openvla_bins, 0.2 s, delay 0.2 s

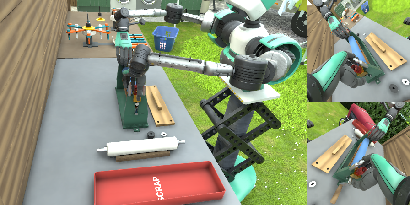R -133 -205 1198, -8 83 55, 23 55 -80, 48, tips 15 16 124, 21 78 125, 4 78 125, -13 79 122, -27 80 109. L -65 -37 953, -8 83 55, 21 55 -81, 48, tips 15 -15 124, 21 -79 125, 4 -78 125, -13 -79 121, -27 -81 109. Base. Camera 664, 8 -83 -55

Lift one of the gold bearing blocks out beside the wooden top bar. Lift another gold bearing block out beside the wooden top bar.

128 128 128 128 128 128 95 128 135 128 128 121 128 128 122 129 128 121 128 128 121 128 128 128 128 128 128 128 95 128 120 128 128 134 128 128 134 128 128 135 128 128 136 128 128 128 128
